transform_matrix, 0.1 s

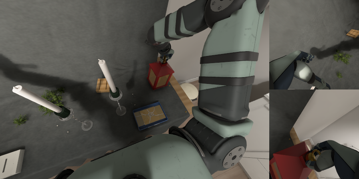R 510 -359 236, 0 0 -100, 31 -95 -1, 21, tips 12 22 104, 21 55 105, 5 56 105, -9 36 46. L 419 553 520, 0 0 -100, -98 19 0, 81, tips 13 10 103, 18 -89 104, 3 -90 105, -11 -90 102. Base. Head -20 59. Camera 119 -22 686, 48 -18 -86, -34 -94 0
right matrix: 0.952 0.307 -0.005 0.510 0.307 -0.952 0.004 -0.359 -0.003 -0.005 -1.000 0.236; gripper: 0.021; thumb: 0.012 0.022 0.104; index: 0.021 0.055 0.105; middle: 0.005 0.056 0.105; ring: -0.009 0.036 0.046
left matrix: -0.193 -0.981 -0.003 0.419 -0.981 0.193 -0.001 0.553 0.002 0.002 -1.000 0.520; gripper: 0.081; thumb: 0.013 0.010 0.103; index: 0.018 -0.089 0.104; middle: 0.003 -0.090 0.105; ring: -0.011 -0.090 0.102
base: 0.000 0.000 0.000
head: -0.348 1.030

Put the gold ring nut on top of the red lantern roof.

right matrix: 0.937 0.348 -0.006 0.510 0.348 -0.938 0.002 -0.358 -0.005 -0.004 -1.000 0.237; gripper: 0.022
left matrix: -0.193 -0.981 -0.002 0.419 -0.981 0.193 -0.002 0.553 0.002 0.002 -1.000 0.520
